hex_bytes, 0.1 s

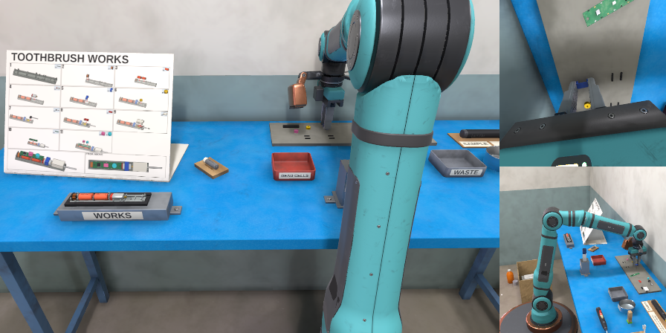R 232 432 952, 0 100 0, 11 0 -99, 21. Camera 460, 0 53 85, 100 0 0

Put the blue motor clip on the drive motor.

7FC80079C800800800FFF
